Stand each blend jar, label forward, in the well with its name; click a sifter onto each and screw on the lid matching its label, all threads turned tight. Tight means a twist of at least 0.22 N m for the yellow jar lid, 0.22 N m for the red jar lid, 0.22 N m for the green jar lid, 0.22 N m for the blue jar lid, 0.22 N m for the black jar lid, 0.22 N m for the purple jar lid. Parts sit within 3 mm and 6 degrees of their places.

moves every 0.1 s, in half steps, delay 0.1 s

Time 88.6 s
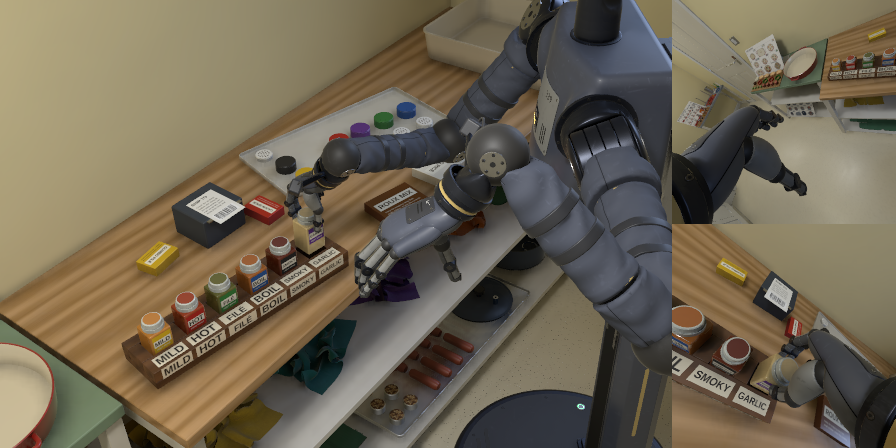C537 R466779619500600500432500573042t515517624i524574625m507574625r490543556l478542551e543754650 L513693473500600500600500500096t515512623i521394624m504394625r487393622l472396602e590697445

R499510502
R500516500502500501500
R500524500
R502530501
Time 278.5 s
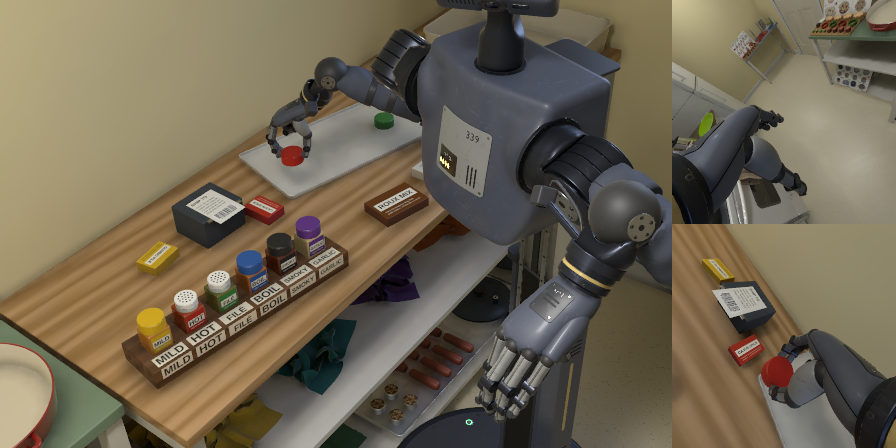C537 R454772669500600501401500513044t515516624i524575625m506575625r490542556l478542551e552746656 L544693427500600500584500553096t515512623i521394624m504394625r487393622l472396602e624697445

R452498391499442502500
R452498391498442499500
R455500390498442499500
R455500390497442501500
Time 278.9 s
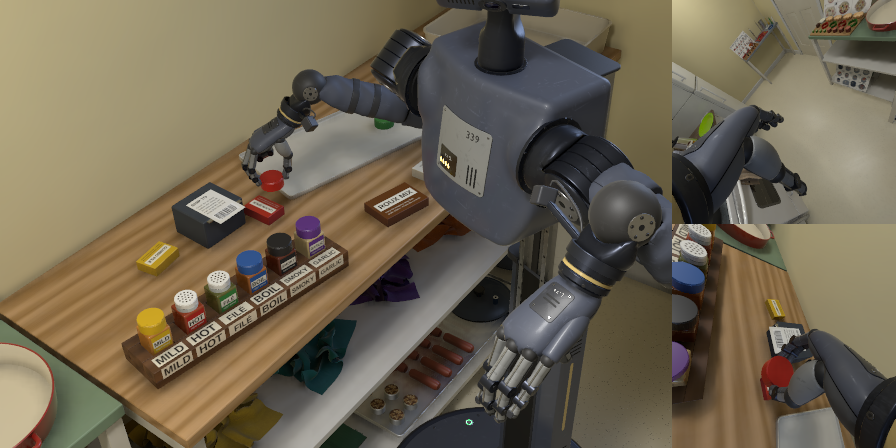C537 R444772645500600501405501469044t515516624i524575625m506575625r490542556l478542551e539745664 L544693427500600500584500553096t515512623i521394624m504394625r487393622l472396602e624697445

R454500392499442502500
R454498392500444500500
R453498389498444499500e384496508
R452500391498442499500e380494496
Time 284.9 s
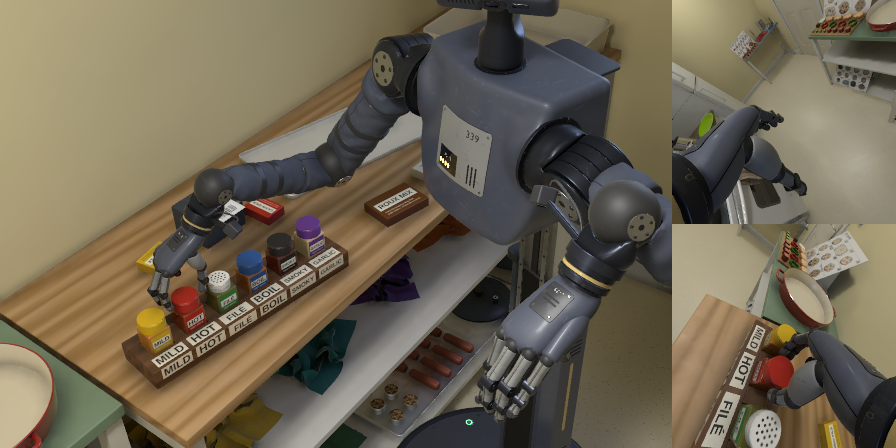C537 R410780566500600502432501427057t515511624i523583625m506583625r490541564l478540558e478752638 L544693428500600501585500553096t515512623i521394624m504394625r487393622l472396602e624697445

R496498501496390499500
R498498499496392499500
R498496499498408499500l500499500
R498498499498430499500r500499501
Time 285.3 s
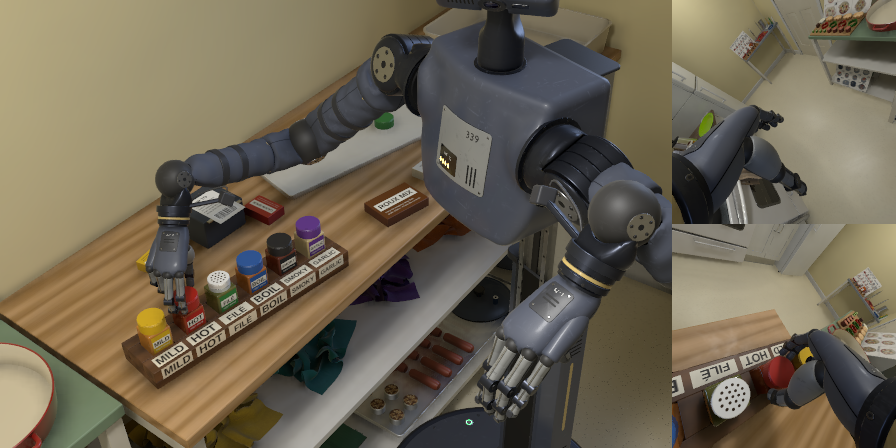C537 R410779566500600501503501400057t515511624i523583625m506583625r490541565l479539559e466743638 L543693428500600500584500554096t515512623i521394624m504394625r487393622l472396602e624697445

R500498500498460499500
hold
hold
hold
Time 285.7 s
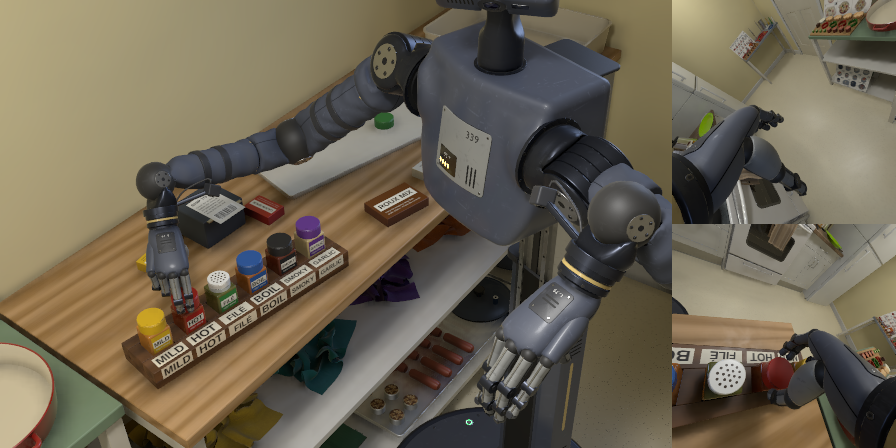C537 R410779565500600500520500402057t515511624i523583625m506583625r490540566l478539559e463741636 L544693427500600500584500553096t515512623i521394624m504394625r487393622l472396602e624697445

hold
hold
R498502499t500505500i500495500m500495500
R498504499
Ri500495500m500495500
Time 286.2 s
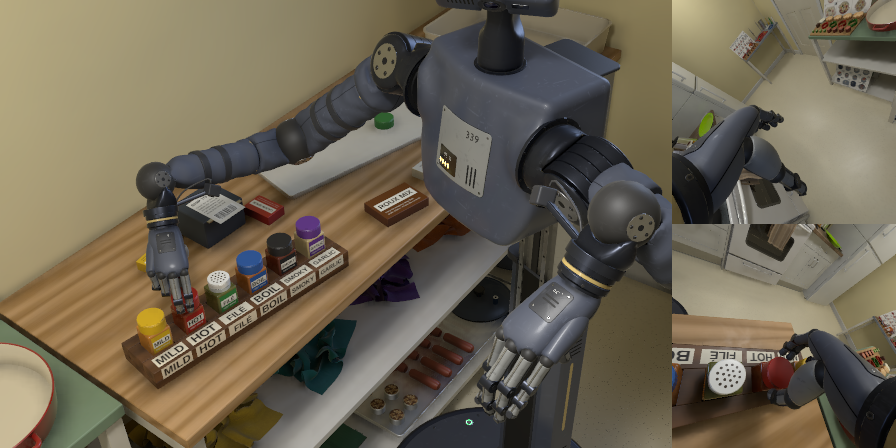C537 R409780565500600500520500402052t515513624i523581625m506580625r490540566l478539559e463741636 L544693427500600501585500553096t515512623i521394624m504394625r487393622l472396602e624697445

R499502502t500504500i500495500m500495500
Rt500499500i500495500m500495500
R500502500t500501500i500499500m500499500
R500504500t501512498i500496499m500495498r500501498l501501499
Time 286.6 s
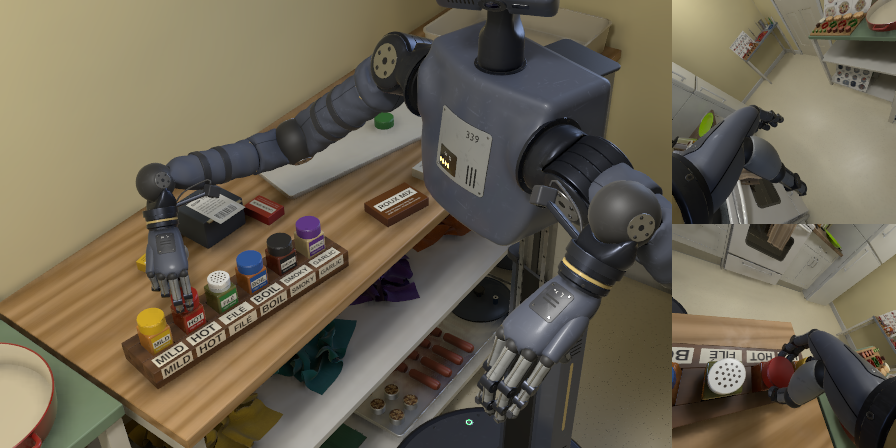C537 R409780565500600500520500402047t515513625i523576626m506576626r490540566l478539559e463741635 L544693427500600501584500553096t515512623i521394624m504394625r487393622l472396602e624697445

R499504502500502500500t502524495i499491498m500491497r500500497l501501498
R499502502500522500500t502530493i499487497m500487496r500500497l501500497
R500502500501548498500r500500497l501500497e530520520
R500502500501578498500t503529493i499485497m500485496r500500497
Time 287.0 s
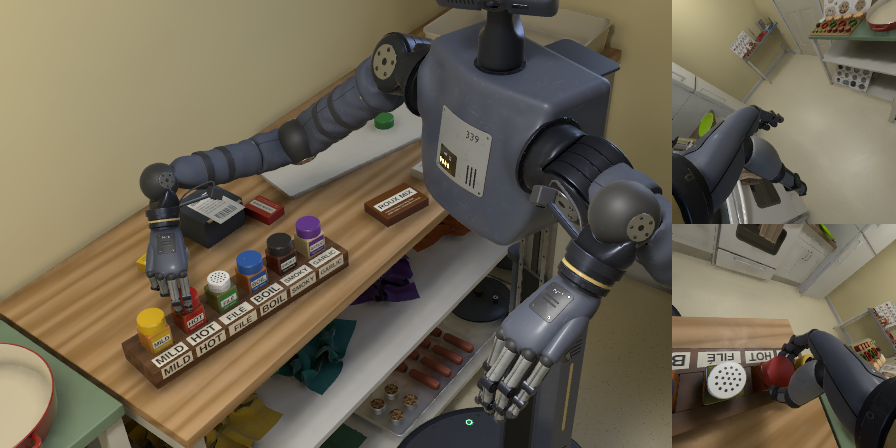C537 R409780565500600500502500400044t514517624i524576625m506576625r490540563l479539556e466743638 L543693427500600501585500553096t515512623i521394624m504394625r487393622l472396602e624697445

R500502500502600501500r500500497l500500498e557534526
R499502502502610501500r500500497l500500498
R500504500500612500500e558550480
R498504499499612502500m499485496r500501497l500501498
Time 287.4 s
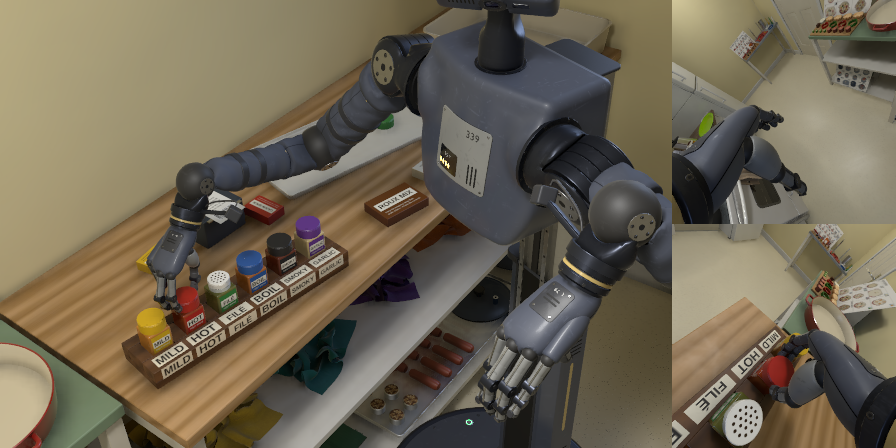C537 R409780566501600500431501428043t514517624i525575625m507575625r490540560l479539554e478752639 L544693428500600500584500554096t515512623i521394624m504394625r487393622l472396602e624697445

R498502499500612500500
R497502501500612500500
R497504501502612501500r500501498l500501499
R497502501502612501500
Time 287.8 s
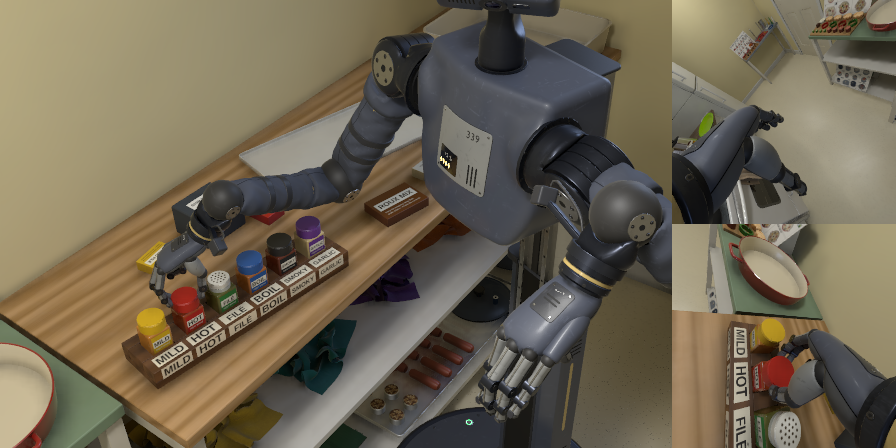C537 R409780566500600499400500503043t515516624i525575625m506575625r490541557l478541552e486761620 L544693427500600500584500553096t515512623i521394624m504394625r487393622l472396602e624697445

R499502502502614501500
R499504502503614499500m500487496r499501499l500501499
R498504499503610499500
R500502500502592501500
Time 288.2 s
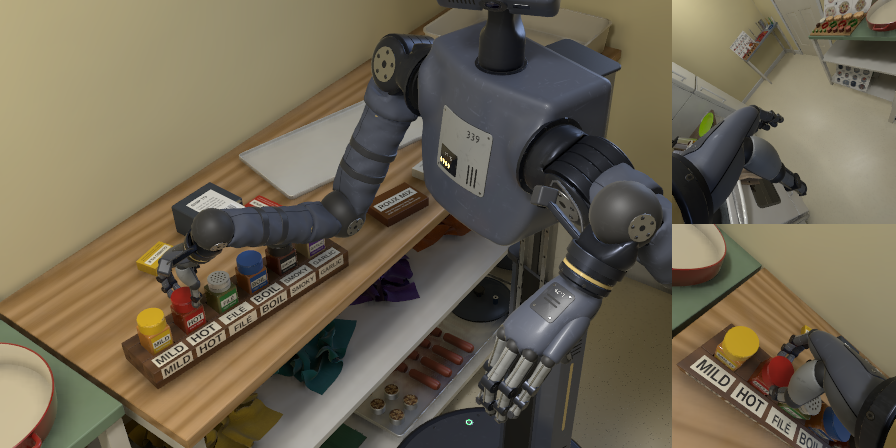C537 R409780566500600499436501577043t514516624i525575625m507575625r490542556l478542551e484760594 L544693427500600500584500553096t515512623i521394624m504394625r487393622l472396602e624697445

R499502502502572501500e491474420
R499502502503540499500t505530492i497486497m499486496r500501500
R500502500503514499500
hold
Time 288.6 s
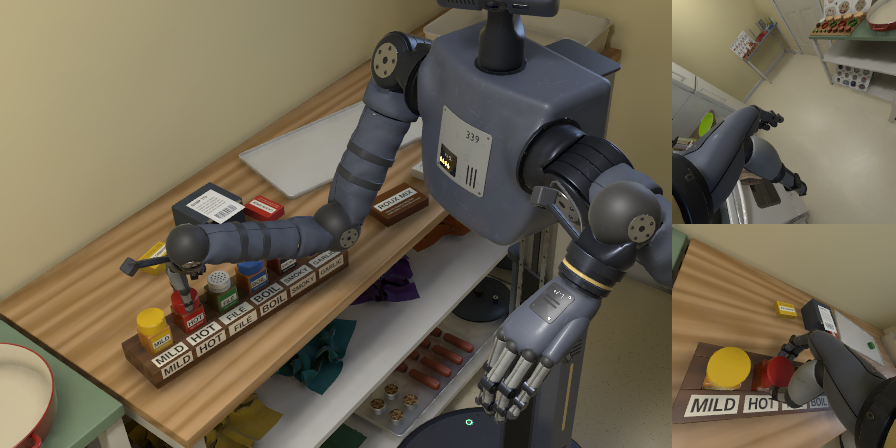C537 R409781566500600500465500594043t515516624i524575625m506575625r490543556l478542551e483757584 L544693427500600501584500553096t515512623i521394624m504394625r487393622l472396602e624697445

R499502502500500500500
Rt502523495i499489498m500490497
R497500501t500508499i500496499m500497499
R497498501t500499500i500501500m500501500e504500495
